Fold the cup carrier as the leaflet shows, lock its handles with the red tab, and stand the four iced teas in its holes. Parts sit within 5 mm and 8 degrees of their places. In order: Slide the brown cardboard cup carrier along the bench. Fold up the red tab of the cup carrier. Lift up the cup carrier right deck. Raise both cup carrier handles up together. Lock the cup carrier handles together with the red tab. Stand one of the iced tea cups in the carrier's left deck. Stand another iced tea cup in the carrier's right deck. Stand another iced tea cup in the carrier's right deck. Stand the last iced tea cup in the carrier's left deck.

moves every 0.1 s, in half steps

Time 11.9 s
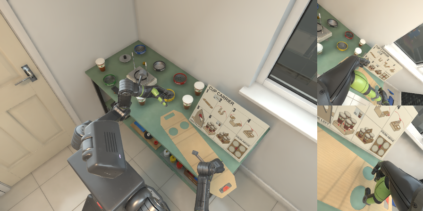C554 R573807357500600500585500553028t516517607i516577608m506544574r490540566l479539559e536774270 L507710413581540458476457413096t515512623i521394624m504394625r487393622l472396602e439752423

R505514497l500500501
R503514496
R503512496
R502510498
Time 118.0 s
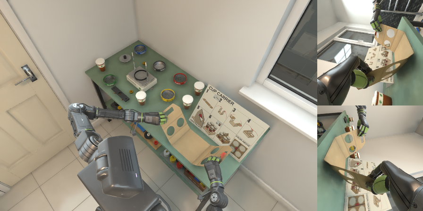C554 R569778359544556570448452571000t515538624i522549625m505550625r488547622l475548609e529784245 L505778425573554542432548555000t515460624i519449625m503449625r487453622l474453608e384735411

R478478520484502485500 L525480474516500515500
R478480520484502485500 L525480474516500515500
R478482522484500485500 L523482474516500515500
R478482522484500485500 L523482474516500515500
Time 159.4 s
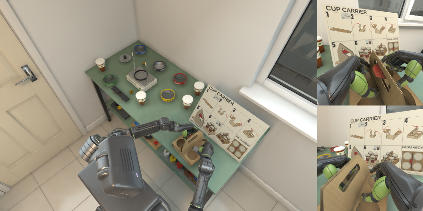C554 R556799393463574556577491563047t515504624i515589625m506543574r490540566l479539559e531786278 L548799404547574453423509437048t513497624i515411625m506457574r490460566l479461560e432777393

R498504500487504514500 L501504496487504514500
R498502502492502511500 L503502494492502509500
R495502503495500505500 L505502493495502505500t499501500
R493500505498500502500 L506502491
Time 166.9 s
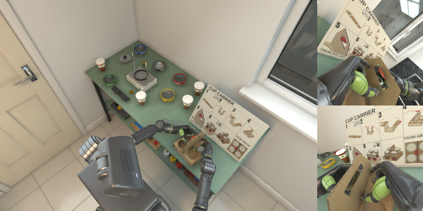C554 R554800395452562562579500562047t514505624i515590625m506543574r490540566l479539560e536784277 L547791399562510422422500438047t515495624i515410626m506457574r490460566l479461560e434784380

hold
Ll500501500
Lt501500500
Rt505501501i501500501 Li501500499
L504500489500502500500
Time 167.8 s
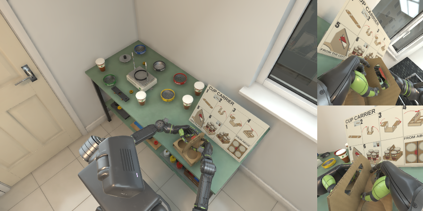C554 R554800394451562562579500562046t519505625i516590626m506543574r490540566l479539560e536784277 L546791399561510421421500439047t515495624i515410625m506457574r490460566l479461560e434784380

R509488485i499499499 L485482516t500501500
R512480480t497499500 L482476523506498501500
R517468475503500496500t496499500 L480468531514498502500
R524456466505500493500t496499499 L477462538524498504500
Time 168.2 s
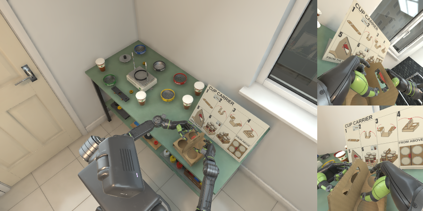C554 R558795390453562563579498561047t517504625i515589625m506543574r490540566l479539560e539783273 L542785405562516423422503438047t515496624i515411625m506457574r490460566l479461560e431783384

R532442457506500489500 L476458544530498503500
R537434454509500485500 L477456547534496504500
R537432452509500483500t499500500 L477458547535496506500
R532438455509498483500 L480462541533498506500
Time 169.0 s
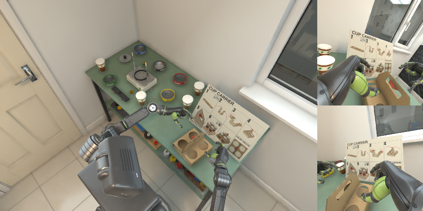C554 R569775376463563569577479561047t515504624i515589625m506543574r490540566l479539560e547777259 L536775420562546437423521439047t515496624i515411625m506457574r490460566l479461560e423773398

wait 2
L498498498
Lt500503501i501496501m499500508r500501502
Lt500509501i503494501m498490530r500503518l501503510
R498498500 Lt500513500i505487500m498462547r497483546l500495533
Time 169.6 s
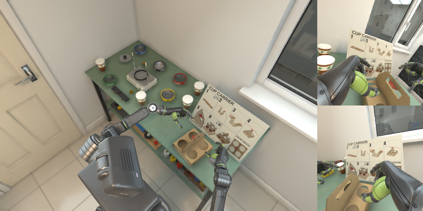C554 R569775376463563569577480561047t515504624i515589625m506543574r490540566l479539560e547777259 L536775420562546437423521439054t515500625i516406626m506456586r490462571l479462562e423774398

Lt500512498i505488499m498440540r496443552l496466547
Li503492498m500448519r496438536l491437532
Lt500504499m500476502r500455510l492445510
Lm500491499r501480498l498470495
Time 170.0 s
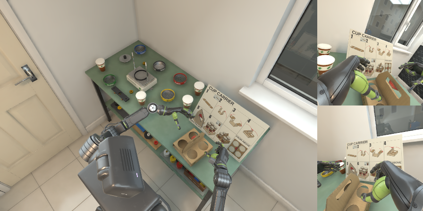C554 R569775376463563569577480561047t515504624i515589625m506543574r490540566l479539560e547777259 L536775420562546437423521439096t515512623i521395624m504398625r486403624l472408608e423774398

Lm500496500r501490498l501490496
hold
Rt500499500i500501500m500500501 Ll500497499
Rt500496501i502505501m500501512r499500503l500500501 Ll500497499
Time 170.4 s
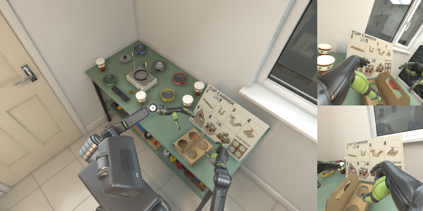C554 R569775376463563569577480561047t515504624i515589625m506543574r490540566l479539560e547777259 L536775420562546437423521439096t515512623i521395624m504394625r487393622l472398603e423774398

Rt500490500i504511500m499511532r499501525l501498514
Rt500487499i505511500m498539546r497526551l499509537
Rt500488498i504511499m498559537r495556551l495541546
Rm499551518r498563528l491566527 Ll500500501
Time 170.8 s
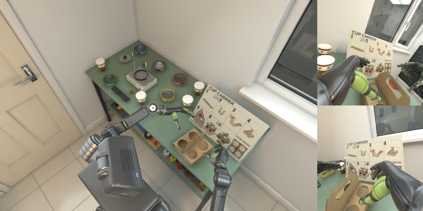C554 R569775376463563569577480561075t515493624i519601625m505566617r488550607l479540587e547777259 L536775420562546437423521439096t515513623i521395624m504394625r487393622l472396602e423774398

Rm500523502l492555505
Rm500509499r502518498l498525494
Rl501508496 Ll500499500
Rl501503498
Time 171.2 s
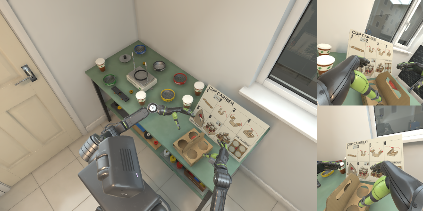C554 R569775376463563569577480561096t515488623i521604625m504605625r488606622l472600604e547777259 L536775420562546437423521439096t515513623i521395624m504394625r487393622l472397603e423774398

R498496498
R499486496500502500500 L499492508502496502500
R501470492498506500500 L500486522501492504500
R503448484495512503500 L500478543501484508500
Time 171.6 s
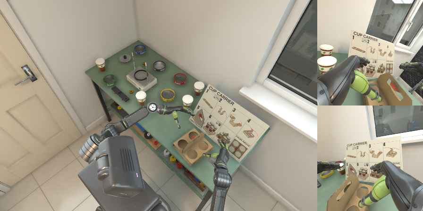C554 R570773375464563569578480560096t515488623i521604625m504606625r488607622l472602603e547777259 L536774421563547438424520438096t515513623i521395624m504394625r487393622l472395602e423772399

R504432476495518505500 L501472563500476512500
R505434470493522507500 L501474575499470514500
R506448467490526508500 L502484580499468514500
R507460463490530510500 L502490580499468514500
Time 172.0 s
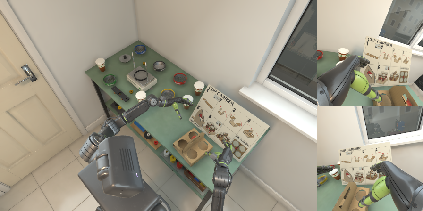C554 R571760369472565570588488546096t515488623i521604625m504606625r488607622l472602603e549776262 L537769439570553452438512422096t515513623i521394624m504394625r487393622l472395602e424767405

R507468461490532510500e510494512 L504494580499468516500
R507474461490532510500 L504496580501468516500
R507476461490530508500 L504496580501468516500
R505480470491524506500 L504500580501466516500
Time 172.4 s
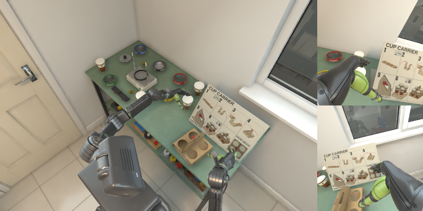C554 R573754361484569571597497524096t515488623i521604625m504606625r488607622l472603603e550775265 L538769458572562469457504410096t515513623i521394624m504394625r487393622l472395602e431761409

R504486480493516505500 L504506580501466514500
R502492490 L505516572500472512500
L508524558500476512500
L514530537501484508500
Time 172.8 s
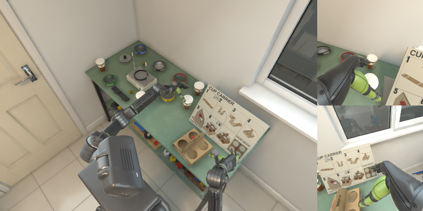C554 R574752359488570570599500517096t515488623i521604625m504606625r488607622l472603603e552774267 L539773474571569484478500403096t515513623i521394624m504394625r487393622l472395602e440756411

L518530515501490504500
L514526502
L509516497
L503508496
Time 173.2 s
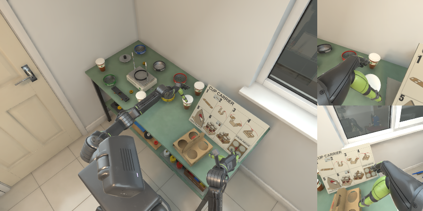C554 R574752359488571570598500517096t515488623i521604625m504606625r488607622l472603603e552774267 L542779477570570487482500402096t515513623i521394624m504394625r487393622l472395602e445756410

hold
hold
R498498498
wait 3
L498496498
hold
L498496498
hold
hold
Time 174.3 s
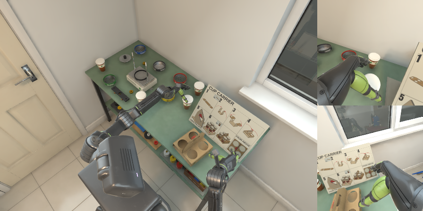C554 R574752359488571570598500518096t515488623i521604625m504606625r488607622l472603603e552774267 L543780476570571487482500402096t515513623i521394624m504394625r487393622l472395602e445756409

hold
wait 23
L501508496
L501518494
L501530494
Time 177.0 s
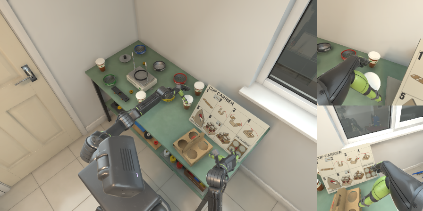C554 R574752359488571570598500518096t515488623i521604625m504606625r488607622l472603603e552774267 L543783476570571487482500402096t515513623i521394624m504394625r487393622l472395602e446757409

L503536494
L503540496
L500538498
L500532498
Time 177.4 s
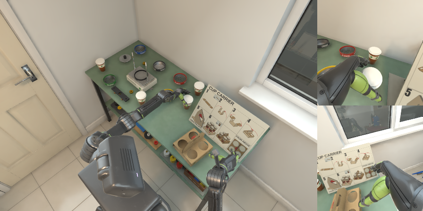C554 R574752359488571570598500518096t515488623i521604625m504606625r488607622l472603603e552774267 L544792476570570487482500402096t515513623i521394624m504394625r487393622l472395602e447759407

L500522498
L498508498
L498500498
hold
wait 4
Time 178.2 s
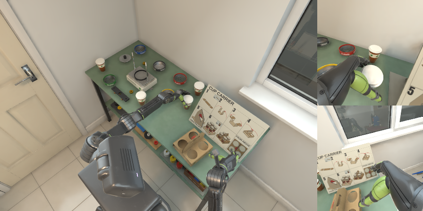C554 R574752359488571570598500518096t515488623i521604625m504606625r488607622l472603603e552774267 L544794476570571487482500402096t515513623i521394624m504394625r487393622l472395602e448759406

Lt500488502i500517502m500512500r500512500l500509505
hold
Lt500485501i500514501m500511500r500510499
Lt500490500i500509500m500512500r500510499l501510504
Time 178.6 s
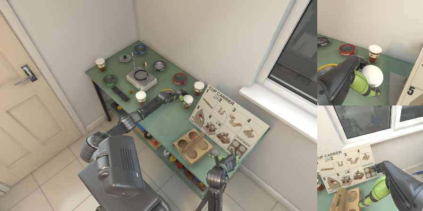C554 R574752359488571570598500518096t515488623i521604625m504606625r488607622l472603603e552774267 L544794476570571487482500402074t515498625i521412626m504406625r487405622l472404607e448759406

Lt500491500i500509500m500512500r500511500l501511503
Lt500490500i500498500m500512500r500512500l500511502
Lt500497500i500499500m500497500r500504500l500503500
Lt500490500i500504500m500496500
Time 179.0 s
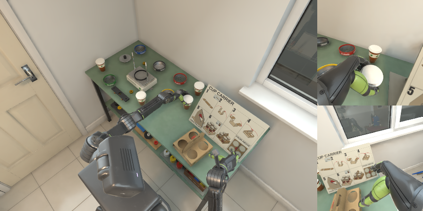C554 R574752359488571570598500518096t515488623i521604625m504606625r488607622l472603603e552774267 L544794476570571487482500402065t515493625i521412626m504414626r487417621l473415609e448759406

Lt501484499i499512499m500500499
Lt501483499
Lt502482498i500514499m500506499r500504500l500503500
Lt501481498i500515499m500507499r500505500l500504500
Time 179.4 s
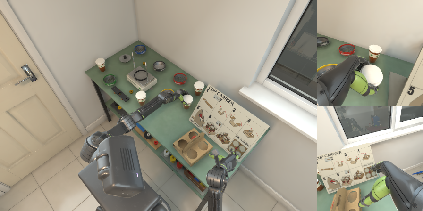C554 R574752359488571570598500518096t515488623i521604625m504606625r488607622l472603603e552774267 L544794476570571487482500402061t515490625i521414625m504415625r487418621l473416609e448759406

Ll500504500
hold
Lt502480498m500505500
Lr500503500
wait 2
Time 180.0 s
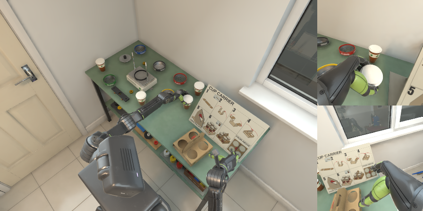C554 R574752359488571570598500518096t515488623i521604625m504606625r488607622l472603603e552774267 L544794476570571487482500402061t515491624i521415625m504415625r487420622l473419609e448759406

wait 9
L498494498
hold
hold
hold
hold
hold
hold
hold
L498486498
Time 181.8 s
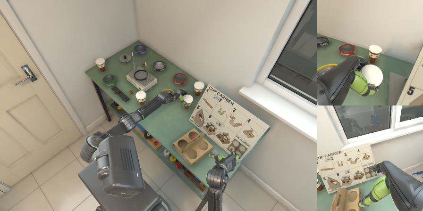C554 R574752359488571570598500518096t515488623i521604625m504606625r488607622l472603603e552774267 L544794476570571487482500402061t515491625i521415625m504415625r487420622l473419609e448759406

L498476498
L498460498
L496444497
L493434493e485486516
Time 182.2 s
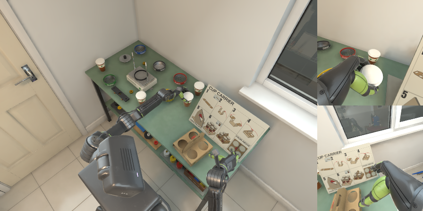C554 R574752359488571570598500518096t515488623i521604625m504606625r488607622l472603603e552774267 L544785475570570488482500402061t515491625i521415625m504415625r487420622l473419609e447758408

L490432486
L484428479
L477426469
L472428464
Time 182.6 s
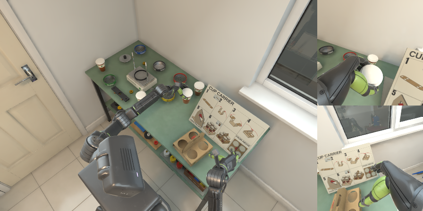C554 R574752359488571570598500518096t515488623i521604625m504606625r488607622l472603603e552774267 L540769471570571488483500402061t515491625i521415625m504416625r487420622l473419609e441757410

L469432460
L464442453
L457456446
L450470438
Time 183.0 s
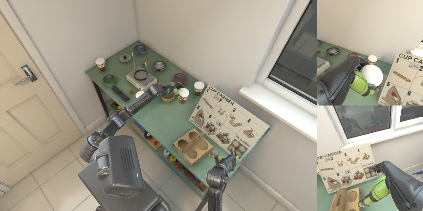C554 R574752359488571570598500518096t515488623i521604625m504606625r488607622l472603603e552774267 L531758460570571488483501401061t515491625i521415625m504416625r487420622l473419609e432759411

L447478434e442512496
L445482431
L445482433
L447482434
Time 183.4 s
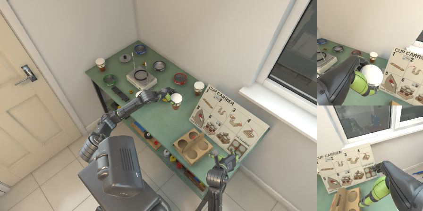C554 R574752359488571570598500518096t515488623i521604625m504606625r488607622l472603603e552774267 L519755446570570489483501401061t515491625i521415625m504416625r487421622l473419609e419762409

L447482434498502502500
L449482436
L452482439
L464486453
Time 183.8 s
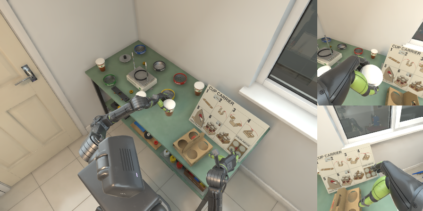C554 R574752359488571570598500518096t515488623i521604625m504606625r488607622l472603603e552774267 L508751433570571488483501401061t515491625i521415625m504416625r487421622l473419609e409763406

L475490471
L488494486
hold
hold
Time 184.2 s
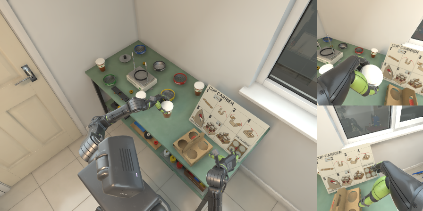C554 R574752359488571570598500518096t515488623i521604625m504606625r488607622l472603603e552774267 L506751431570571488483500401061t515491625i521415625m504416625r487421622l473419609e406763406

L498498498
hold
hold
hold
B501503503
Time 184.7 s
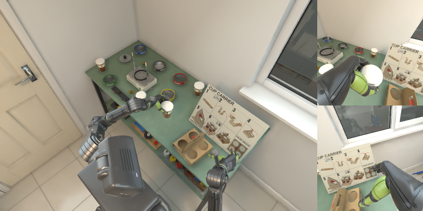C554 R574752359488571570598500518096t515488623i521604625m504606625r488607622l472603603e552774267 L506751431569571488483500402061t515491625i521415625m504416625r487421622l473419609e406763406

B503511511
B506522522
B509533533
B511543542
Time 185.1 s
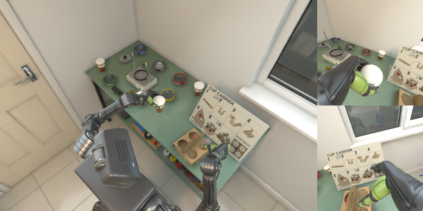C554 R564752377482570569597500525096t515488623i521604625m504606625r488607622l472603603e549774281 L491751444570571494490500400061t515491625i521415625m504416625r487421622l473419609e395763410

B513551549
B514556554
B514558557
B513558557
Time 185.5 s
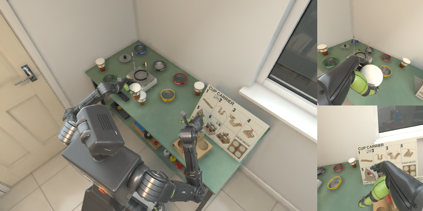C554 R535752416471571565591500541096t515488623i521604625m504606625r488607622l472603603e538774317 L452751470570571505507500400061t515491625i521415625m504416625r487421622l473419609e365763420

B513555554
B512550549
B511542542
B509533533
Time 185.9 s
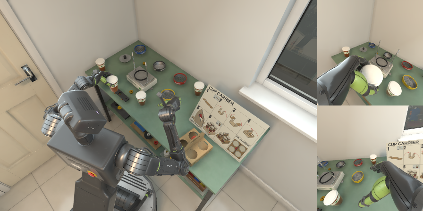C554 R505752445462571560584500554096t515488623i521604625m504606625r488607622l472603603e522774348 L415751486569571515521500402061t515491625i521415625m504416625r487421622l473419609e335763424

B506522522
B503511510
hold
hold
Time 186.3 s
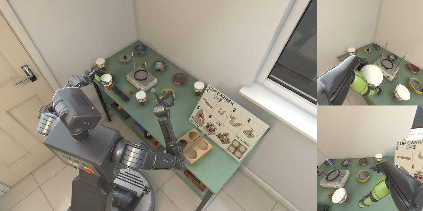C554 R500752449460571559583500556096t515488623i521604625m504606625r488607622l472603603e517774356 L409751487568571517524500403061t515491625i521415625m504416625r487421622l473419609e327763424

hold
hold
hold
hold
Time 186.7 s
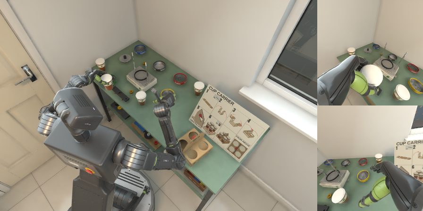C554 R500752450460571559583500556096t515488623i521604625m504606625r488607622l472603603e517774357 L409751488568571517524500403061t515491625i521415625m504416625r487421622l473419609e327763424

hold
hold
hold
hold
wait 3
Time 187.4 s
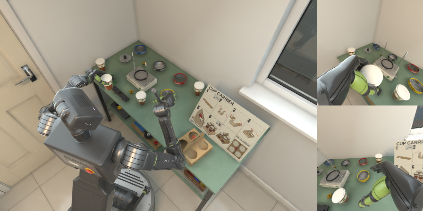C554 R500752449460571559583500556096t515488623i521604625m504606625r488607622l472603603e517774357 L409751488568571517524500403061t515491625i521415625m504416625r487421622l473419609e327763424

R491504506500498500500
R478510518500496500500
R463520534500492500500
R451528548500490500500
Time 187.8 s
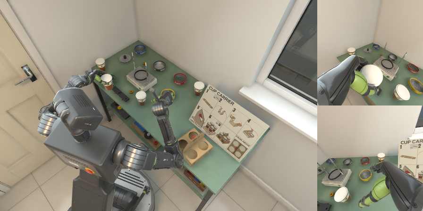C554 R495755454458571557581500559096t515488623i521604625m504606625r488607622l472603603e514775359 L409751488568571517524500403061t515491625i521415625m504416625r487421622l473419609e327763424

R441532556502488500500
R439532558502488500500
R439532558500488500500
R437532558500488500500
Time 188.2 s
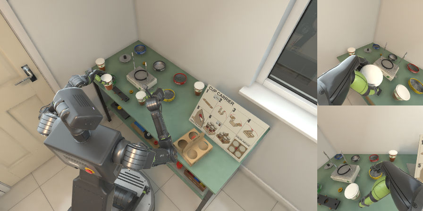C554 R482763467453571553575500566096t515488623i521604625m504606625r488607622l472603603e506777368 L409751488568571517524500403061t515491625i521415625m504416625r487421622l473419609e327763424

R439536558502488500500
R441538556502488500500e470498531
R449542548500490500500e481494527
R458544539500492500500e496490520
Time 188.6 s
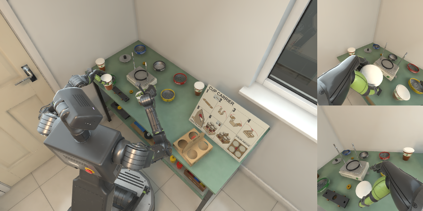C554 R469772480449571549569500572096t515488623i521604625m504606625r488607622l472603603e499777375 L408751488568571517524500403061t515491625i521415625m504416625r487421622l473419609e327763424

R471538527e500492512
R481532517502498500500e503494507
R488522508e507494505 Lt501480498m500505499r500503499
R495514503e508494503
